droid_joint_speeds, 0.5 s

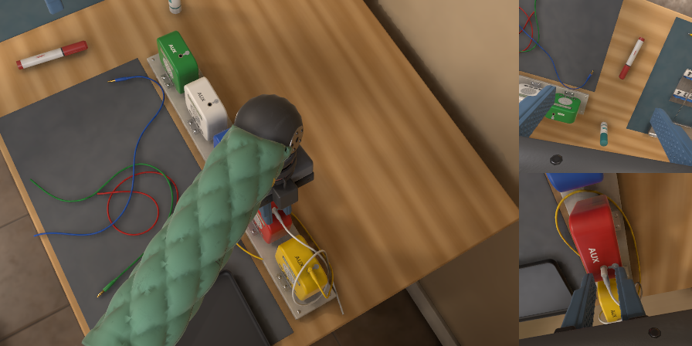R joints 90 38 -93 65 78 -95 121, 989 -414 118, -2 -25 -97, 100 -8 0, 24. L joints 95 25 -79 86 -87 103 -119, 853 29 299, 0 0 -100, 0 100 0, 110. Torso joints 658. Camera 764 -611 1004, 25 28 -93, 83 -56 6

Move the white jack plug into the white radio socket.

[0.01, 0.00, 0.01, 0.00, 0.00, -0.01, 0.00, 1.00, 0.00, 0.00, 0.00, 0.00, 0.00, 0.00, 0.00, 0.00, 0.000]
